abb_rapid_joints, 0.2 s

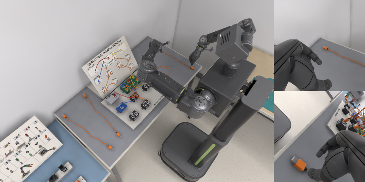R joints 81 80 -124 96 134 -45 -112, 357 -370 845, 9 0 -100, -4 100 0, 15, tips 13 20 104, 13 59 105, 6 37 62, -8 34 55, -18 32 50. L joints 95 6 -109 77 83 -31 60, 554 -161 1028, -20 -38 -91, -88 47 0, 22, tips 12 -16 104, 13 -63 105, 5 -36 62, -8 -34 56, -18 -33 50. Torso joints 787. Base. Camera -21 725 2067, 37 -40 -84, -75 -66 -2
T_ROB_R: MoveAbsJ [81.3,80.3,-123.6,96.2,134.5,-44.7,-112.2], vmax, fine, tool0;
T_ROB_R: g_MoveTo 15.4;
T_ROB_R: Set_thumb [12.6,19.7,104.2];
T_ROB_R: Set_index [12.8,58.9,104.7];
T_ROB_R: Set_middle [5.6,36.6,61.9];
T_ROB_R: Set_ring [-8.3,33.7,55.2];
T_ROB_R: Set_little [-18.1,32.4,50.0];
T_ROB_L: MoveAbsJ [94.8,5.7,-108.9,76.7,83.4,-30.9,59.8], vmax, fine, tool0;
T_ROB_L: g_MoveTo 21.6;
T_ROB_L: Set_thumb [12.4,-15.5,104.0];
T_ROB_L: Set_index [12.9,-63.1,105.2];
T_ROB_L: Set_middle [5.0,-36.3,62.3];
T_ROB_L: Set_ring [-8.4,-33.9,55.7];
T_ROB_L: Set_little [-18.0,-32.8,50.2];
Set_torso [786.7];
Set_base [0.0,0.0,0.0];

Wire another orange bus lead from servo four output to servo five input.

T_ROB_R: MoveAbsJ [76.3,77.3,-123.4,93.2,138.6,-41.4,-117.1], vmax, fine, tool0;
T_ROB_R: g_MoveTo 9.1;
T_ROB_R: Set_thumb [13.7,26.7,103.2];
T_ROB_R: Set_index [13.8,52.9,103.7];
T_ROB_R: Set_middle [5.6,37.3,61.7];
T_ROB_R: Set_little [-17.3,32.4,50.2];
T_ROB_L: g_MoveTo 21.7;
T_ROB_L: Set_thumb [12.6,-15.3,104.0];
T_ROB_L: Set_middle [5.0,-36.3,62.4];
T_ROB_L: Set_ring [-8.5,-34.1,55.8];
T_ROB_L: Set_little [-17.4,-32.9,49.4];
Set_base [0.0,-0.2,0.0];
